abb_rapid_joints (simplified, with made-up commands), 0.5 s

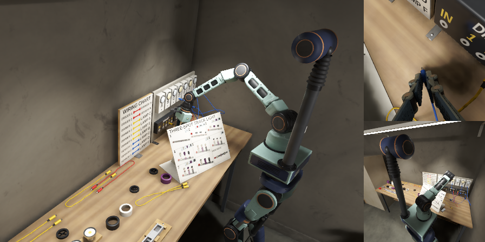R joints 16 62 33 81 -25 38 -51, 632 121 65, 9 25 -97, 94 -33 0, 10. Torso joints 425. Base. Camera -374 1336 1036, 55 -69 -48, -74 -66 10
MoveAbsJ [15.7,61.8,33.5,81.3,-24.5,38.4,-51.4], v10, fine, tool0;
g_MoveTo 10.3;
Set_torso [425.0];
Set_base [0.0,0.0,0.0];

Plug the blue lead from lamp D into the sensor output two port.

MoveAbsJ [23.4,49.6,37.9,89.1,-19.3,42.0,-51.0], v300, fine, tool0;
g_MoveTo 0.0;
